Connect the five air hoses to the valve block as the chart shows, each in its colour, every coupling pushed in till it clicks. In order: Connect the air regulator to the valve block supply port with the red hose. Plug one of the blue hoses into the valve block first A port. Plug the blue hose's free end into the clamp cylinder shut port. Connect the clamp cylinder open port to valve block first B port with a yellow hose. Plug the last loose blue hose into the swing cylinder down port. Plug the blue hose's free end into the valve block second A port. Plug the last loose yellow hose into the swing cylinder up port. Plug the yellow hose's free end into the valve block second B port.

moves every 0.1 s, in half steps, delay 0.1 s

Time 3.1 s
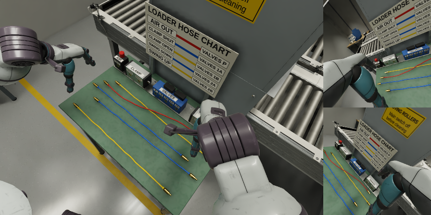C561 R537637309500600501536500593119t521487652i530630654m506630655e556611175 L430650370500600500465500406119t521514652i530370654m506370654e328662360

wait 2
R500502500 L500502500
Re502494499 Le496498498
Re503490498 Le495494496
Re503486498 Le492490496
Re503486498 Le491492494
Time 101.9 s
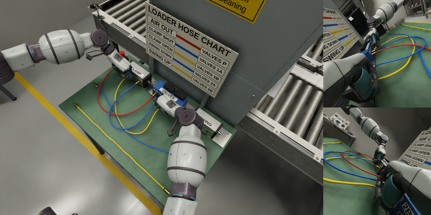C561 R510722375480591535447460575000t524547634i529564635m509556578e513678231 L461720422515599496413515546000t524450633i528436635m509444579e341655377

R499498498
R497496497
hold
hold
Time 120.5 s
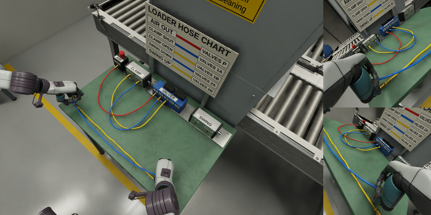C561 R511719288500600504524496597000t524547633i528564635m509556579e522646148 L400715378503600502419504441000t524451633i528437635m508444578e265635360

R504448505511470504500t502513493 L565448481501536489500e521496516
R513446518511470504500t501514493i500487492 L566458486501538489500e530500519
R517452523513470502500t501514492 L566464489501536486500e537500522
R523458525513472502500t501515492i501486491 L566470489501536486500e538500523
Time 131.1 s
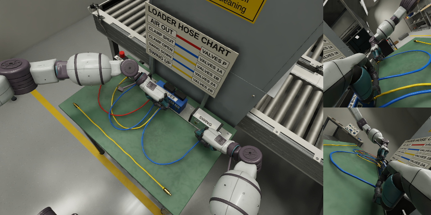C561 R559721332478591536438459566000t525547634i528564636m509556578e524664212 L512710370537592485423539550000t524451633i528436635m508444578e365660372

R505498506
R507500505
R505500506
R504498507
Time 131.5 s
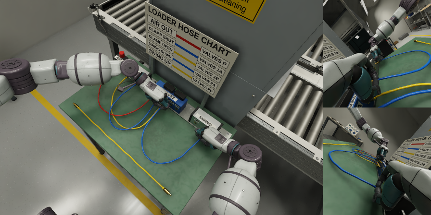C561 R560721333478591535438459566000t525547634i528564636m509556578e524664215 L512710370537592485423539550000t524451633i528436635m508444578e365660372

R504500505
R504500505t500511494i502489494
Rt501513492i503488492
Rt500515491i502486491
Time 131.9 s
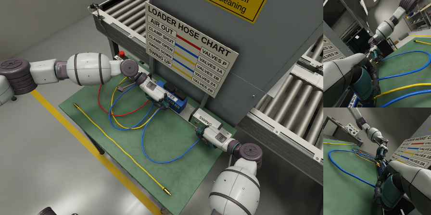C561 R560721334477591535438459566000t526547634i529564636m509556578e524664217 L512710370537592485423539550000t524451633i528436635m508444578e365660372

Rt500517490i502485490
hold
Rt500514493i502486491m500500502
Rt500511495i502488493m500499503
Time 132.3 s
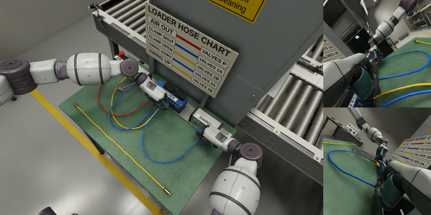C561 R560721335478591535438459566000t526547634i528565636m509556578e524664217 L512710370537592485423539550000t524451633i528436635m508444578e365660372

Rt499508496i501491494m500499504
R508500504t498505497i500494496m500499504
R514498507m500499505
R516498510m500500504
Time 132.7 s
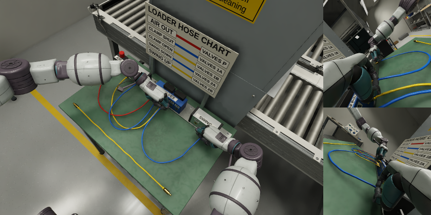C561 R561721335478591535438459566000t526547634i528565637m509555582e524664218 L512710370537592485423539550000t524451633i528437635m508444578e365660372

R514500514m500500504
R514500517t499506498
R516500518
hold
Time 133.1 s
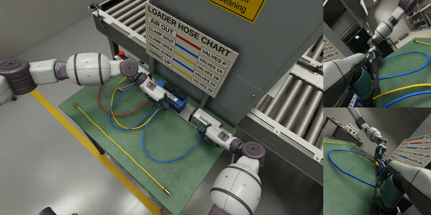C561 R563721336477591536438459566000t526546634i528565636m509554587e523663222 L512710370538592486423539550000t524451633i528437635m508444578e365660372

hold
R510502515
hold
hold
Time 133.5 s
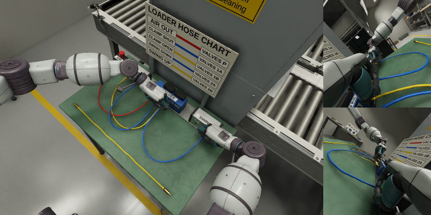C561 R563721336478591535438459566000t526546634i528565636m509554588e522663223 L512710370538592486423539550000t524451633i528437635m508444578e365660372

R505502509
R501502504
R498502501
R497502500
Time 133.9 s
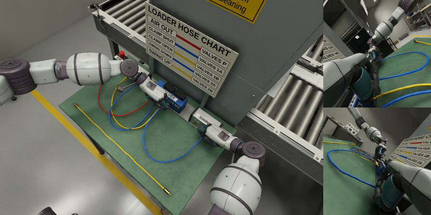C561 R563721336478591536438459566000t526546634i528565636m509554588e523663222 L512710370538592485423539550000t524451633i528437635m508444578e365660372

hold
R498502501t499507497
R498502501i501493496
Rt499508497
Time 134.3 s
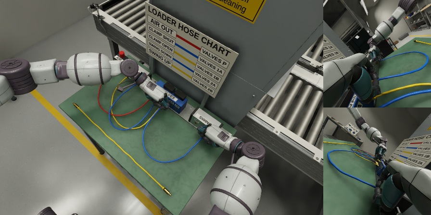C561 R563721335478591535438459566000t525546634i528565636m509554588e523663221 L512710370537592485423539550000t524451633i528437635m508444578e365660372

Ri502492495m500500499
Rt500509496
Ri502491495
Rt499510495m500500499
Ri501491494
Rt499506497i500496496m500500501
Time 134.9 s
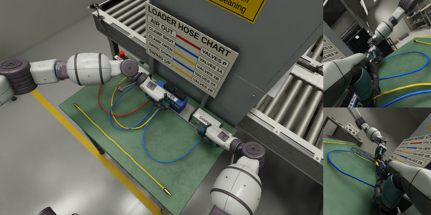C561 R563721335477591535438459566000t526546634i528565636m509554587e523663221 L512710370537592485423539550000t524451633i528437635m508444578e365660372

Rt499498498i499506498m500500504
Rt499492499i499512499m500499505
R500500503t499491500i499513500
Rt499492501i499509501m500500503
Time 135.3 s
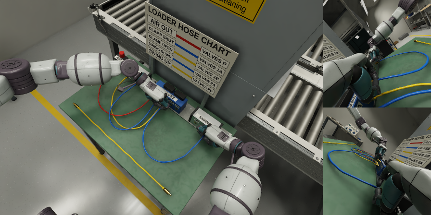C561 R562721336477591535438459566001t525542633i527574635m509554591e523663221 L512710370537592485423539550000t524451633i528437635m508444578e365660372

Rt499497500i499503500m500501502
hold
Rt500501500
hold
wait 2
